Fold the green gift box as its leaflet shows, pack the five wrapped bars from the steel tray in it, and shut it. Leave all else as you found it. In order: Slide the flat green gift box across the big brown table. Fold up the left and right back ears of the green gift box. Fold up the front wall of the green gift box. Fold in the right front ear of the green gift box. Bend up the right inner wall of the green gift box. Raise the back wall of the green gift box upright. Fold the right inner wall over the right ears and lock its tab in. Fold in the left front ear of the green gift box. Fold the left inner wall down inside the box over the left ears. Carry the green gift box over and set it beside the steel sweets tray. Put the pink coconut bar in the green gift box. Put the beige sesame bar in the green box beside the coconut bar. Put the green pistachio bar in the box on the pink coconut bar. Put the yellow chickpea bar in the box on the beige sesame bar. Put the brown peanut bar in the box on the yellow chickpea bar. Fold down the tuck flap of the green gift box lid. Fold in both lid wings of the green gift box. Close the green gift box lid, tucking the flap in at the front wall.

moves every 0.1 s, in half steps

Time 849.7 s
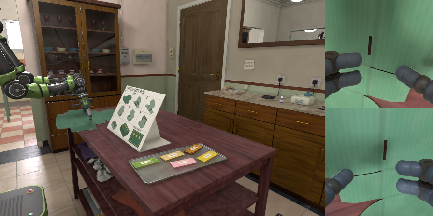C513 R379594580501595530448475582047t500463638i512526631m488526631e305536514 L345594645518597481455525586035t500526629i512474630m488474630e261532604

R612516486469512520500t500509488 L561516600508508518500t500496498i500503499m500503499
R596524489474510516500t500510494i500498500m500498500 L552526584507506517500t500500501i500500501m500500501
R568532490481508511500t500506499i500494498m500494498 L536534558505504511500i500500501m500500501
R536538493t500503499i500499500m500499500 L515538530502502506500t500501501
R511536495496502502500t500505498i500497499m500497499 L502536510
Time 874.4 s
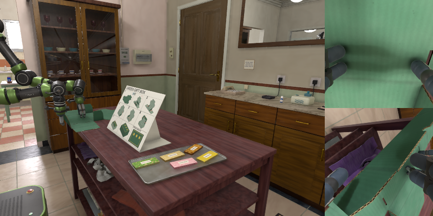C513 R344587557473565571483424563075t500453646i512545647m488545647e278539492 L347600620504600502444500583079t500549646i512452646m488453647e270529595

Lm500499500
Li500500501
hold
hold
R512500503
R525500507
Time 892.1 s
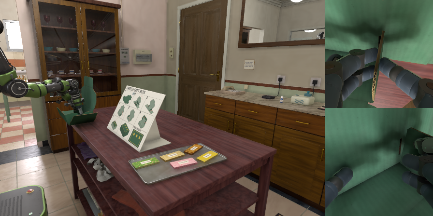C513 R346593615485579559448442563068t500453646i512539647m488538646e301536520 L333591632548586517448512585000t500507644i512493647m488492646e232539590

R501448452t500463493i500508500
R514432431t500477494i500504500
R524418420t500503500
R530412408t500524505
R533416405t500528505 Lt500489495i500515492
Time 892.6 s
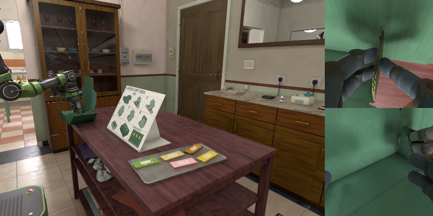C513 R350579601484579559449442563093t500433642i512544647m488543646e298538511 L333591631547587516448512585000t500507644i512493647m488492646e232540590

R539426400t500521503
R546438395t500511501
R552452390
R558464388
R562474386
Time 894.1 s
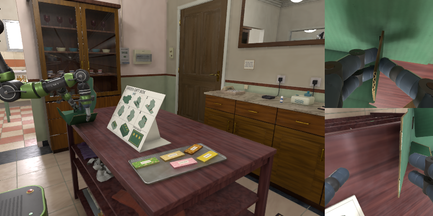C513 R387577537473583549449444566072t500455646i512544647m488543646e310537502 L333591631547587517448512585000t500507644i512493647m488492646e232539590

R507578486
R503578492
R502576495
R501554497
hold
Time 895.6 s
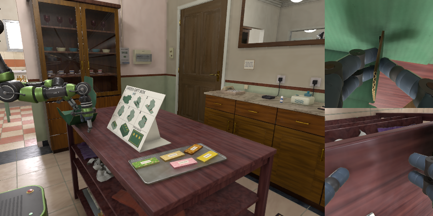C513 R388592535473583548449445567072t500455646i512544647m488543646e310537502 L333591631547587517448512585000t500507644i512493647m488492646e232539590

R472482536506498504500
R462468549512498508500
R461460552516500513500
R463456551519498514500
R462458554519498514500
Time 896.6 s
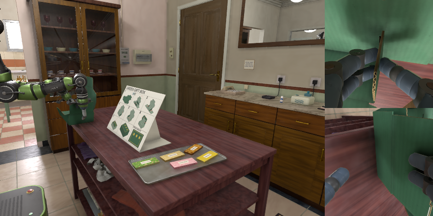C513 R372577558464571561456429555072t500455646i512544647m488543646e305538503 L333591631547587517448512585000t500507644i512493647m488493646e232539590

R456482559
R456494554
R459504546
R462510543
R464514542
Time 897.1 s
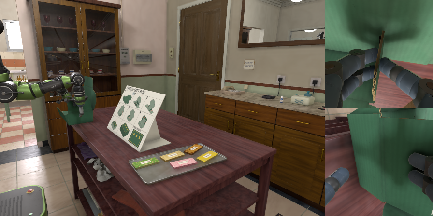C513 R364577568463570561456429555072t500455646i512544647m488544647e301538504 L333591631547587517448512585000t500507644i512493647m488493646e232539590

R464516542m500500499
R466518541
R468522542 Lt500491497m500510497
R471526539i500503500
R480520528500500500500
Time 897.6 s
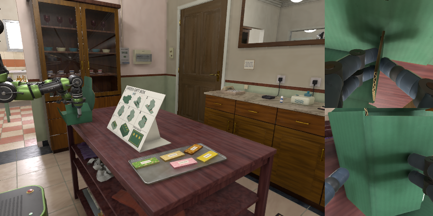C513 R357581577463570561456429555072t500455646i512543646m488544646e299538505 L334591631547586517448512585000t500507645i512493647m488493646e232539590

Ri500503500
hold
hold
hold
R496502502t500508500i500491501m500491501
R492504501497504497500t500512500i500487501m500488501
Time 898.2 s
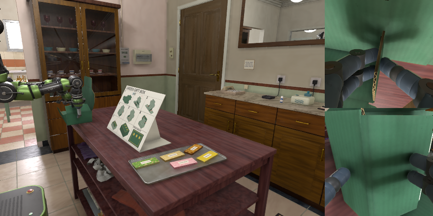C513 R356582578463570561456429555067t500458646i512543647m488541647e299538505 L333591631547587517448512585000t500507645i512493647m488493646e232539590

R489508500494506496500t500512500m500488500
R491510500491504493500t500504500i500488500m500488500
R494512502491502493500t500498500i500488500m500488500
R494514502488502492500t500501499i500499499m500499499
R496516502488502492500t500507499i500497499m500497499
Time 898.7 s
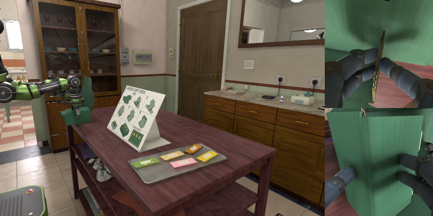C513 R356584578467574558455434560053t500462645i512534647m488531647e297539505 L333591631547587517448512585000t500507645i512493647m488493646e232539590

R496518502487502490500
R496518502488500492500i500497499m500496499
R497518503488500492500t500502500i500496499
R497520503486500493500
R495520504485502491500t500501500i500497500m500496500
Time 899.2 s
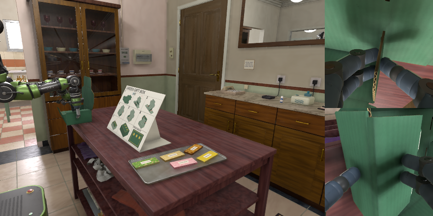C513 R356586578472581551451442565048t500469644i512535646m488533646e297539505 L333591631547586517448512585000t500508645i512493647m488493646e232539590

R495524504485502491500
R495528504485502491500
R495530504485502491500
R495534504483502490500
R502502504500500500500 L502502504500500500500
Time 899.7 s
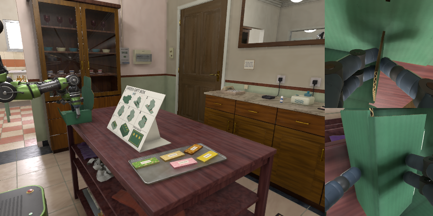C513 R356586578477585547449448569052t500470644i512540645m488537645e297538506 L333591631547586517448512585000t500508645i512493647m488493646e232539591

hold
hold
R499502503i500494500
hold
hold
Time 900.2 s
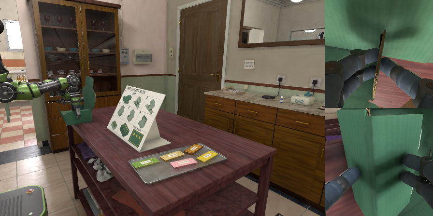C513 R356586578475583549450445567050t500469645i512536646m488534646e297539506 L334591632548586517448512585000t500508645i512494647m488493646e231540590

hold
R497510499496502500500
R496514500
R494520501496504500500
R492524501
hold
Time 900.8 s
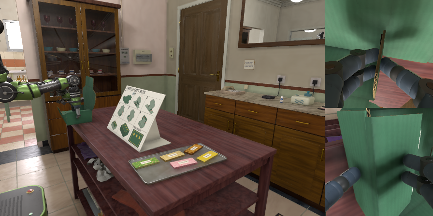C513 R356587578475584549451445568050t500469644i512537646m488535646e297538506 L334591632548586517448512585000t500508645i512494647m488493646e232539590

L497508499
R492520501493500499500
hold
hold
hold
R492524501489500496500
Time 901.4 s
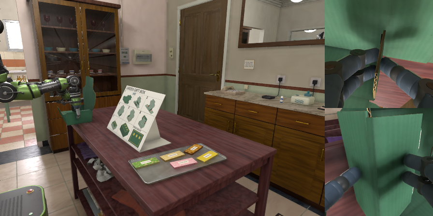C513 R356587578475583549451445568050t500469644i512537646m488536646e297539506 L334591632548586518448512585000t500508645i512494647m488493646e231539590

R493528503486502493500
hold
hold
hold
hold
L501502502500500500500
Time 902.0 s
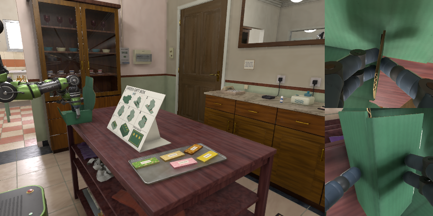C513 R356587578476585548451447569051t500470644i512539645m488537645e297538506 L334591632548586518448512585000t500508645i512494647m488493646e232539590

hold
hold
L498504501
R493526503489500496500
L501502502500500500500
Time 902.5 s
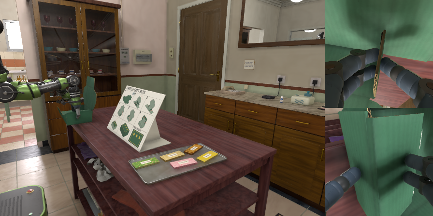C513 R356587578476585548451447569051t500470644i512539645m488537645e297538506 L334590632549585518448512585000t500508645i512494647m488493647e231539590

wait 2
L498504501
hold
Lt500493498i500510495m500506498
Lt500499499i500502499m500501499
Lt500501500i500499500m500499500
Lt500503500i500498500m500498500
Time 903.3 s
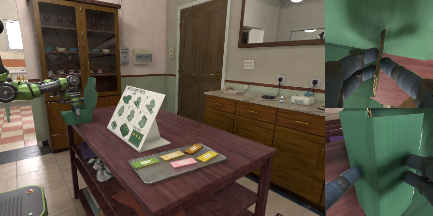C513 R356587578476585547451448569051t500470644i512539645m488537645e298538506 L334590632550585519448512585001t500510645i512492647m488491647e231539590

Lt500504500i500497500m500497500
Lt500506500i500493500m500494500
L501502502t500514500i500485500m500486500
Lt500516500i500482500m500483500
hold
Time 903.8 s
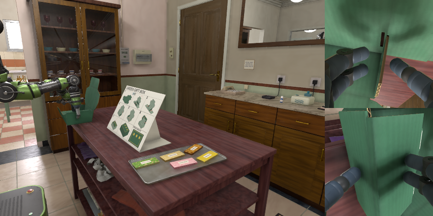C513 R356587578476585547451448570051t500470644i512539645m488537645e298538506 L334590632549585518448512585025t500522646i512480647m488480647e231539590

hold
hold
hold
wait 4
L496494500497500503500
L480476494495500504500
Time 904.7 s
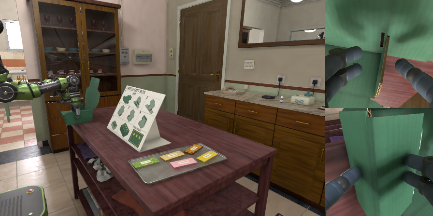C513 R356587578476585547451448570051t500470644i512539645m488537645e298538506 L334590632548586518448512585040t500529645i512472647m488472647e231539590

L465456489494498502500
L454444489492490492500
L454444494489478479500
L458458499481462467500
L468472501475450457500
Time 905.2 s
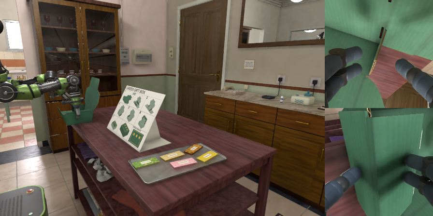C513 R356587578476585547451448570051t500470644i512539645m488537645e298538506 L325579630556581518439526575040t500529645i512472647m488472647e222539588

L473482503471442454500
L476484504469438453500
L476486504469436454500
L476486506468434457500
L476488506469432459500
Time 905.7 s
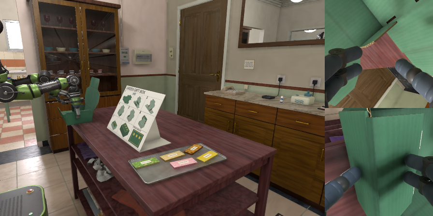C513 R356587578476585547451448570051t500469644i512539645m488537645e298538506 L320575631570564532428562532040t500529645i512472647m488472647e212538585

L476486506467432460500
L476486504468432462500
L478486505467432464500
L478488505468430466500
L481488506466430467500
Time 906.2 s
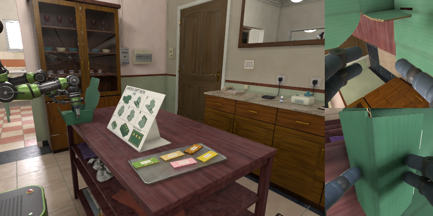C513 R356587578476585547451448570051t500469644i512539645m488537645e298538506 L315572632566556551443581485040t500529645i512472647m488472647e206537584

L481488506465430469500
L483488505465430469500
L483488507464428472500
L486490508463428475500
L489492509461428476500
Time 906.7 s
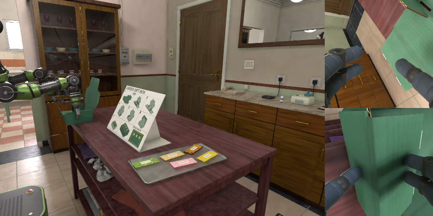C513 R356587578476585547451448570051t500469644i512539645m488537645e298538506 L311569633546559566481579442040t500529645i512472647m488472647e207537584

L490494511462430477500
L492496512460430478500
L494498511458430479500
L497500512457430482500
L499502513455430482500
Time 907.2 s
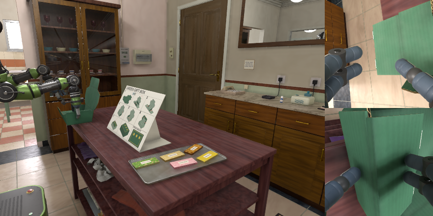C513 R356587578476585547451448570051t500470644i512539645m488537645e298538506 L308568635519576563533555423040t500529645i512472647m488472647e213538584

L501504517453430483500
L502506519453430483500
L504506520454432485500
L504508520452432486500
L507512521451434487500
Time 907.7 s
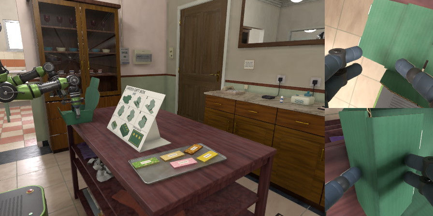C513 R356587578476585547451448570051t500470644i512539645m488537645e298538506 L308570638502593538575523438040t500529645i512472647m488472647e222539587

L509514520449434487500
L510518522447436488500
L511518521446436486500
L510518524444438487500
L510518524442440488500
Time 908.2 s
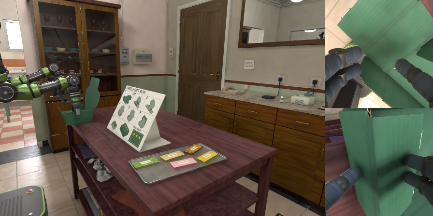C513 R356587578476585547451448570051t500470644i512539645m488537645e298538506 L310573641501600503596499472040t500529645i512472647m488472647e229540591

L510520524442440488500
L510522522441442489500
L508522523441444489500
L508522523438446488500
L508524523438446488500
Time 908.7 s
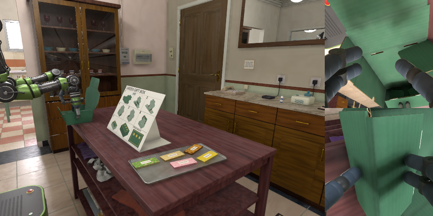C513 R356587578476585547451448570051t500470644i512539645m488537645e298538506 L313578645519589459597489522040t500529645i512472647m488472647e233539596

L506520519445452489500
L504514514464470492500
L502506506
hold
hold
hold
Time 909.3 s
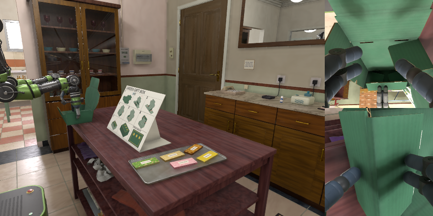C513 R356587578476585547451448570051t500469644i512539645m488537645e298538506 L314580647532578446591492541040t500529645i512472647m488472647e233539598

hold
L501502502
L503504501
hold
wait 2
L503510507477484497500
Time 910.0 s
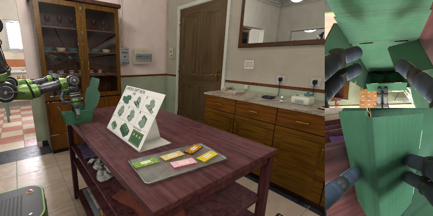C513 R356587578476585547451448570051t500469644i512539645m488537645e298538506 L314580647531578446591492541040t500529645i512472647m488472647e233539598

L506516513459470492500
L504516514459470492500
L502508510
hold
hold
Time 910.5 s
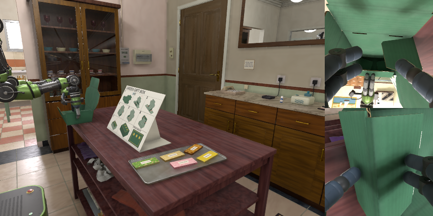C513 R356587578476585547451448570051t500469644i512539645m488537645e298538506 L315582648543564437584498555040t500529645i512472647m488472647e233539600

hold
Lt500504501i500496500m500496500
Lt500523502i500477502m500477502
Lt500550496i500454497m500454497
Lt500561486i500442489m500441489
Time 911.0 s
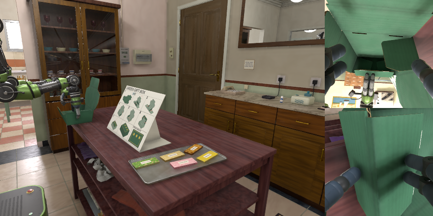C513 R356587578476585547451448570051t500469644i512539645m488537645e298538506 L315582648543564437584498555102t500561647i512442649m488442649e233539600

Lt500552479i500446479m500449482
Lt500531483m500465482
Lt500514490i500483488m500483488
hold
hold
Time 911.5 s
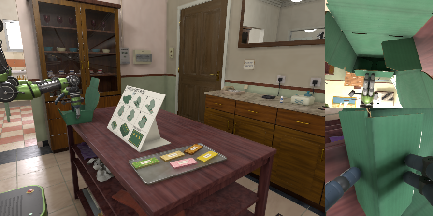C513 R356587578476585547451448570051t500469644i512539645m488537645e298538506 L315582648543564437584498555126t500602627i512399630m488399630e233539600

L505528496
L507556491
L511576484
L515576480
L524556465
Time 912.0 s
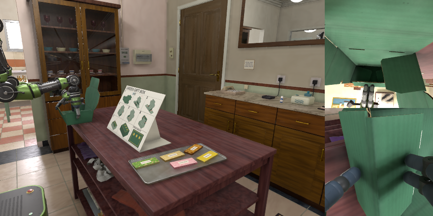C513 R356587578476585547451448570051t500469644i512539645m488537645e298538506 L317592646543564436584498555126t500603627i512399629m488398629e234539600

L535536450
L539516439
L541508439500498500500
L541504439
L537500445
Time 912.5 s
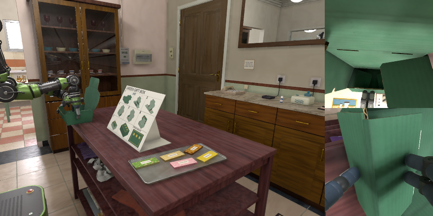C513 R356587578477585547450448570052t500469644i512539645m488537646e298538506 L325597633542564436584498554126t500603627i512399629m488398628e233539597

L533498451
L531498456
L521500469
hold
hold
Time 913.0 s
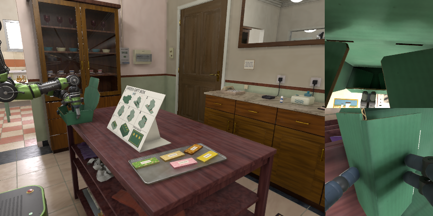C513 R356587578477586546450449570052t500468644i512538645m488537646e298538506 L329597627542564436585498553126t500603627i512399629m488396627e232539594

Lm500503502
Lm500503503
Lm500504503
Lt500486510i500505505m500501501
Li500510507m500502502
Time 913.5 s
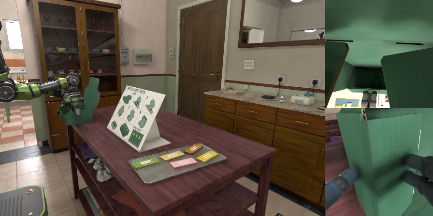C513 R356587578477586546450449570053t500468644i512539645m488537646e298538506 L329596627542564435585497552126t500598631i512400631m488395626e232539595

Lt500486510i500510507m500501501
Lt500485509i500510507
Lt500485509i500510506
Lt500485508i500510506
Lt500485508m500503503
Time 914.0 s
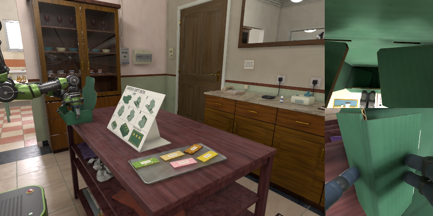C513 R356587578477586546450449570053t500468644i512539645m488537646e298538506 L329596627543564437584496553126t500589637i512407636m488394625e232539594

Lt500485508
Lt500485507
hold
hold
hold
hold
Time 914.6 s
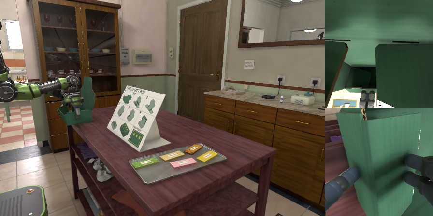C513 R356587578477586546450449570053t500468644i512539645m488537646e298538506 L329596628544564437584495554126t500585639i512406635m488393624e232539594

R497518497502500504500t500501500m500493500
R499510494511500510500t500498501i500496501m500496501
R503502492520500515500t500495501i500498501m500499501
R505494491522498516500t500494501m500500501
R503492492516498513500t500494501
